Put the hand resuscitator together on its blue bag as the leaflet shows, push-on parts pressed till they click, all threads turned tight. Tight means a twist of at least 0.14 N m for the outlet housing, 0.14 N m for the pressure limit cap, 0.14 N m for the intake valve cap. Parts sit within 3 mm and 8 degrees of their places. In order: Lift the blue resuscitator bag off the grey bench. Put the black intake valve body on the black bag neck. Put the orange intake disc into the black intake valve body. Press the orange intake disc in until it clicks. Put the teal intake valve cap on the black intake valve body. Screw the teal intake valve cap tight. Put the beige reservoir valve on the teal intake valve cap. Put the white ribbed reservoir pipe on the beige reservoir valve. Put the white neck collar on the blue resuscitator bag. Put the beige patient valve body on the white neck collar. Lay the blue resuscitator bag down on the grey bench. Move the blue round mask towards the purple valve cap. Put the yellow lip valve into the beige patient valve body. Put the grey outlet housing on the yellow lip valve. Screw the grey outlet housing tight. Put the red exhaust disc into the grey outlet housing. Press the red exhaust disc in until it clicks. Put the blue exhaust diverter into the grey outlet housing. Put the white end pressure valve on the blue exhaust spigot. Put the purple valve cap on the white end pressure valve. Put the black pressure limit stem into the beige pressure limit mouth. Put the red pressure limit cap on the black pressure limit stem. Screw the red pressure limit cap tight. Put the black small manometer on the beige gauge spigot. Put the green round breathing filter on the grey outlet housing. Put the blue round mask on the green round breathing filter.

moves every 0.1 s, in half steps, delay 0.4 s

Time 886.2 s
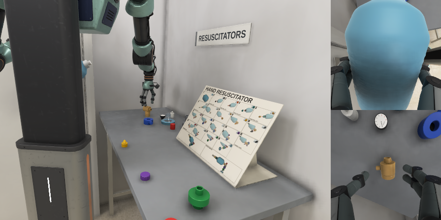C515 R474577582500600500447500415072t500455645i512544647m488544647e473500504 L364527540540590517520510402117t500567646i512433647m488433647e319512463

R501508497
hold
hold
hold
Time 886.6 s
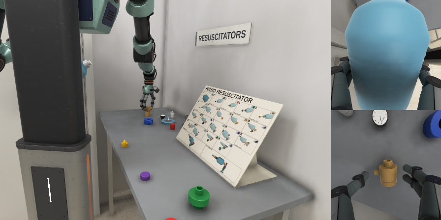C515 R474583582499600500447500415072t500455645i512544647m488544647e473497507 L364527540540590517520510402117t500567646i512433647m488433647e319512463

R501498496
hold
Rt500509500i500492500m500492500
Rt500512500i500488500m500488500
Rt500512500i500488500m500488500
Rt500505499i500496499m500496499
Rt500519495i500486497m500486497
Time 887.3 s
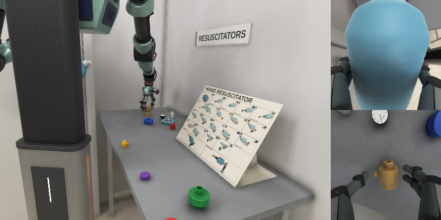C515 R474584582500600500447500415072t500455645i512544647m488544647e473496508 L364527540540590517519510402117t500567646i512433647m488433647e319512463

Rt500534487i500474492m500474493
Rt500542480i500465488m500466489
Rt500539481i500467488m500467489
Rt500537484i500468489m500468490
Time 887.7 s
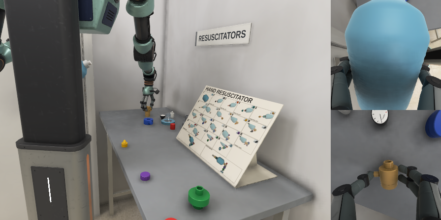C515 R474584582500600500447500415050t500466646i512533647m488533647e473496508 L364527540540590517519510402117t500567646i512433647m488433647e319512463

Rt500533486i500470490m500471491
Rt500532488i500472492m500472492
Rt500530489i500473492m500473493
Rm500474493
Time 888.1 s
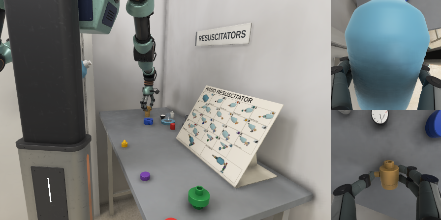C515 R474584582499600500447500415045t500470644i512532646m488532646e473496508 L364527540540590517519510402117t500567646i512433647m488433647e319512463

Rt500529490i500474493
Rt500528490m500475493
R501496497i500475493
R502496499m500476493
Rt500527491i500476494
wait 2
